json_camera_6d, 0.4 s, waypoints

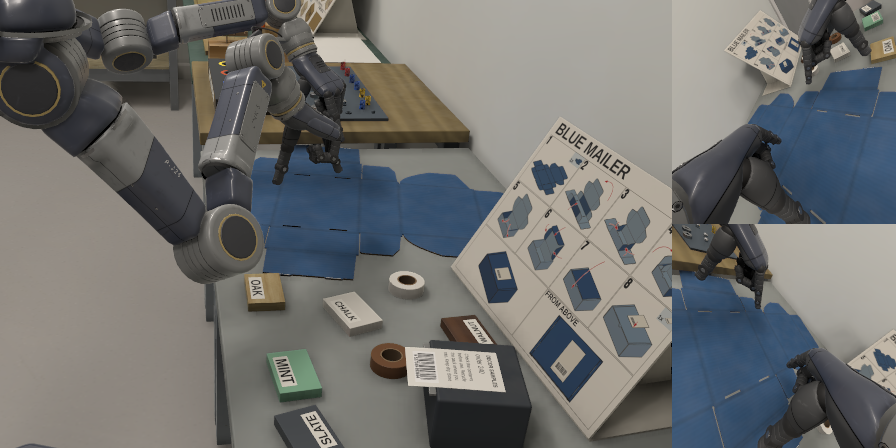R -45 -87 1312, -7 89 46, 84 -19 50, 72, tips 15 -12 123, 16 105 124, 6 44 74, -10 40 66, -21 39 60. L -37 -186 1509, -7 89 45, -79 -33 51, 72, tips 15 12 123, 15 -106 124, 7 -44 75, -10 -40 66, -21 -39 60. Base. Camera 649, 7 -89 -45
{"right": {"position": [-0.045, -0.087, 1.312], "rotation": [-0.536, -0.417, 0.735, 0.842, -0.195, 0.503], "gripper": 0.072, "thumb": [0.015, -0.012, 0.123], "index": [0.016, 0.105, 0.124], "middle": [0.006, 0.044, 0.074], "ring": [-0.010, 0.040, 0.066], "little": [-0.021, 0.039, 0.060]}, "left": {"position": [-0.037, -0.186, 1.509], "rotation": [-0.603, 0.323, -0.729, -0.794, -0.326, 0.513], "gripper": 0.072, "thumb": [0.015, 0.012, 0.123], "index": [0.015, -0.106, 0.124], "middle": [0.007, -0.044, 0.075], "ring": [-0.010, -0.040, 0.066], "little": [-0.021, -0.039, 0.060]}, "base": [0.000, 0.000, 0.000]}

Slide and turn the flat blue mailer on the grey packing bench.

{"right": {"position": [-0.046, -0.036, 1.335], "rotation": [-0.536, -0.416, 0.735, 0.842, -0.194, 0.504], "gripper": 0.072, "thumb": [0.015, -0.012, 0.123], "index": [0.016, 0.106, 0.124], "middle": [0.006, 0.044, 0.074], "ring": [-0.010, 0.040, 0.066], "little": [-0.021, 0.039, 0.060]}, "left": {"position": [-0.037, -0.134, 1.532], "rotation": [-0.603, 0.323, -0.729, -0.794, -0.326, 0.513], "gripper": 0.072, "thumb": [0.015, 0.012, 0.123], "index": [0.016, -0.106, 0.124], "middle": [0.007, -0.043, 0.075], "ring": [-0.010, -0.040, 0.066], "little": [-0.021, -0.039, 0.059]}, "base": [0.000, 0.000, 0.000]}
